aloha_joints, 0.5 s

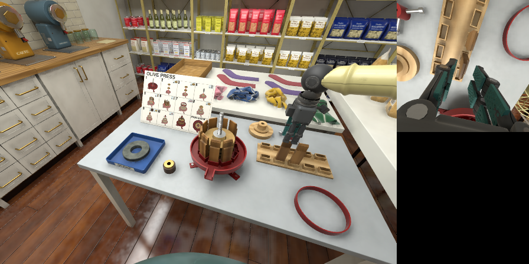R joints 132 48 49 112 -67 -75 -32, 679 -254 925, -1 0 -100, -99 13 1, 33. Torso joints 495. Head 11 40. Camera 134 15 1353, 75 14 -64, 19 -98 0
[2.301, 0.846, 0.862, 1.950, -1.167, -1.311, -0.565, 0.29, 0.495, 0.186, 0.698]

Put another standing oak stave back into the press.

[2.281, 0.848, 0.840, 1.962, -1.193, -1.276, -0.558, 0.29, 0.495, 0.189, 0.696]
